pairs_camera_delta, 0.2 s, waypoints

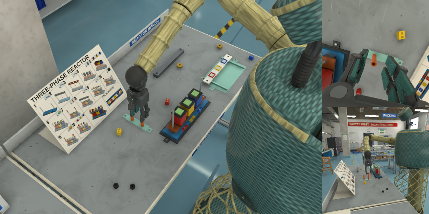R -95 29 1459, 0 64 77, -82 -44 37, 42. Base. Camera 1253, 0 -64 -77

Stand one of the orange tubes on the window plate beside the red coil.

position x=+1 y=-1 z=+1 | base forward=+0 left=+0 turn_left=+0.0
